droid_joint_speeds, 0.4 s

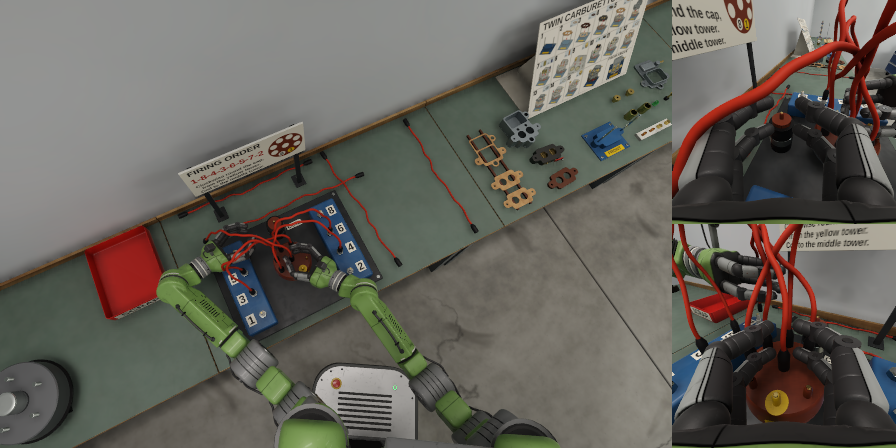R joints -41 -5 51 56 56 -37 53, 524 309 153, 44 88 -17, 90 -45 0, 20, tips 18 -18 146, 18 18 147, -18 18 147, -18 -18 147. L joints 53 16 47 36 123 -122 50, 571 442 186, 71 -69 -17, -70 -72 0, 22, tips 18 19 146, 18 -19 146, -18 -19 146, -18 19 146. Torso joints 620. Base. Camera 223 187 1354, 32 0 -95, 7 -100 3

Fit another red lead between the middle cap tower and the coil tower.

[0.00, 0.01, 0.00, -0.01, 0.00, 0.01, 0.00, 0.96, 0.000, 0.014, 0.000, 0.000, -0.016, 0.000, 0.000, -0.010, 0.000, 0.000, 0.009, -0.001, 0.00, 0.00, 0.00, 0.00, 0.00, 0.00, 0.00, 0.82, 0.000, 0.000, 0.000, 0.000, 0.000, 0.002, 0.000, 0.000, 0.000, 0.000, 0.000, 0.000, 0.000, 0.000, 0.000, 0.000]
